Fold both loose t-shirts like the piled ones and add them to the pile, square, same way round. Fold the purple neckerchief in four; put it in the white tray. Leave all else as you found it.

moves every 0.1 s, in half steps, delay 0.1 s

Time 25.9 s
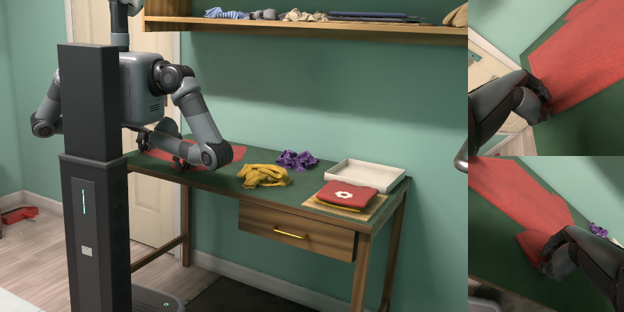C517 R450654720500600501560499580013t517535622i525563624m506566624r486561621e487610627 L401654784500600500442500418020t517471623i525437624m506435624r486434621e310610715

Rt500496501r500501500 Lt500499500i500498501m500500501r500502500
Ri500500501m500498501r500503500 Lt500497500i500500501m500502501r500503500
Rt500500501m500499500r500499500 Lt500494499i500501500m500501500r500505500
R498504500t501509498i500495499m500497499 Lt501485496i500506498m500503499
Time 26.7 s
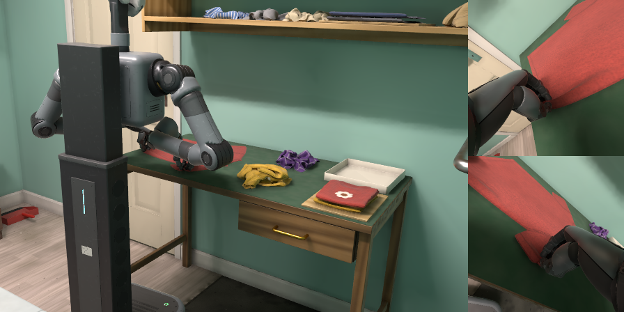C517 R450654719500600500560500580000t518543620i525558623m506561623r486559621e487610627 L401654784500600500442500418001t518457620i525441623m506438623r486440621e311610715

Rt501509497i499493498m500497500r500498500 L496504501500500500500t502488495i499509497m500504499
Rt501511495i499491497m500497499r500498500 Lt502485493i499511496m500505498r500502500
Rt502510496r500498500 Lt502486494
Rt502512495i499490497m500497499 Lt502484493i499512496m500506498
Rt503516493i499488496m500496499 L498504500t503481491i499514495m500506498
Rt503518492i499486495m500495499r500499500 Lm500506498r500501500
Rt503520490i499485494m500494498r500498500 Lt503480491i499515495m500507498
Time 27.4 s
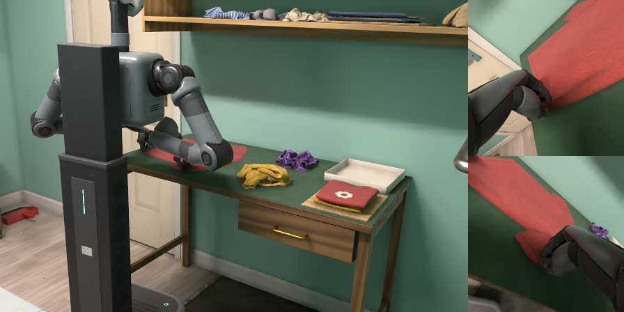C517 R450654719500600500560499580000t517545620i524558624m506557623r487556621e487610627 L401654784500600500442500418000t517456620i525441624m506440623r487443621e310610715

Lt503480490i499515494
Rt504520490i499484494m500493497 Li499516494r500501500
Lt503479490m500507497r500502500
Rr500499500
Rt504521489 Li499517494
Ri499484493m500493497 Lm500508497
Lt503478489
Lr500501500
Li499517493
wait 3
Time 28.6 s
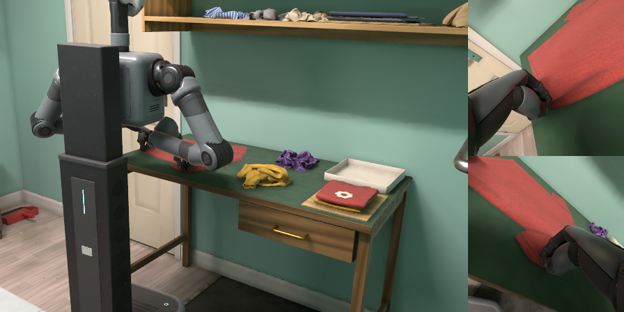C517 R450654720500600501560499580000t517545621i524557624m506557623r487553621e487610627 L401653784500600500442501418000t517457621i525442624m506442624r487447621e310610715

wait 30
R501486506 L498498502
R504468511 L499492504
R507460517e513498512 L501486506m500508497
R510460518e515498513 L504484507
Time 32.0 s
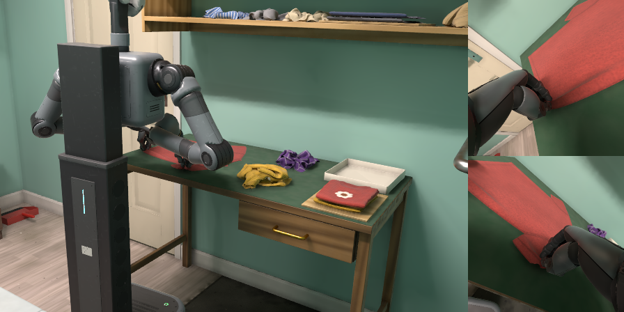C517 R451650721500600500560500580000t516545620i524556624m506557623r487553621e487610628 L401652784500600500442500418000t517456621i525442625m506442624r487447621e310610715

R512462520e511498514 L504484507t503477489
R513462522e509498515 L504484509
R513464524e510500518 L504484509
R515466525e510500518 L504486509i499518492m500508496r500501500
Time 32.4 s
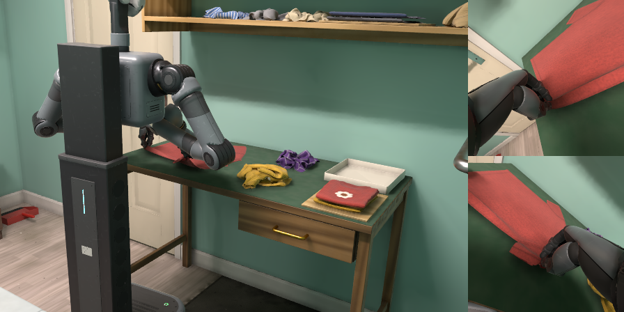C517 R454641725500600500560500580000t516545620i524556624m506557623r487553621e488611633 L402648786500600500442500418000t517456621i525441625m506442624r487447621e311610718

R518468529e510500520 L504488511t503477488
R518470531e511498522 L504488511
R521472533 L504490511
R521474533 L507490513
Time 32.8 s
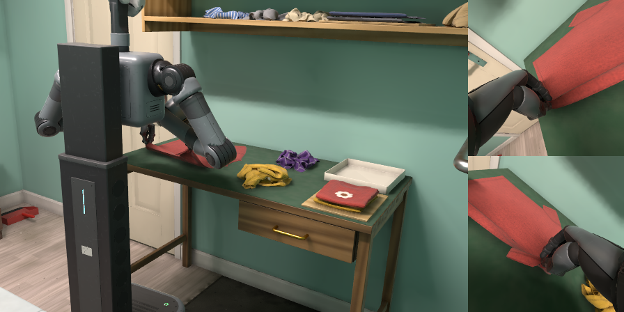C517 R458634731500600500560500580000t516545620i524556624m506557623r487553621e490612639 L403645788500600500442500418000t517456621i525441625m506442624r487448621e313610720

R521478535 L507492513
R522480536 L507492513
R524484538 L507494513
R526488538 L507494515
